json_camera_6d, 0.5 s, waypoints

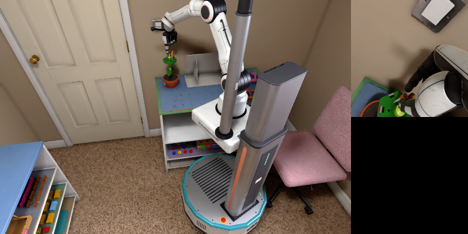R -63 -504 1621, 1 74 67, -5 -67 74, 5, tips 21 48 177, 22 86 179, 9 62 103, -14 57 91, -30 54 80. Base. Camera 1766, -4 -74 -67
{"arm": {"position": [-0.063, -0.504, 1.621], "rotation": [-0.999, 0.042, -0.031, -0.052, -0.671, 0.740], "gripper": 0.005, "thumb": [0.021, 0.048, 0.177], "index": [0.022, 0.086, 0.179], "middle": [0.009, 0.062, 0.103], "ring": [-0.014, 0.057, 0.091], "little": [-0.030, 0.054, 0.080]}, "base": [0.000, 0.000, 0.000]}

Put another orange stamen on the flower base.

{"arm": {"position": [0.021, -0.507, 1.580], "rotation": [-0.985, -0.106, 0.138, 0.173, -0.667, 0.725], "gripper": 0.008, "thumb": [0.021, 0.045, 0.177], "index": [0.022, 0.088, 0.179], "middle": [0.008, 0.062, 0.106], "ring": [-0.014, 0.057, 0.094], "little": [-0.030, 0.055, 0.084]}, "base": [0.000, 0.000, 0.000]}
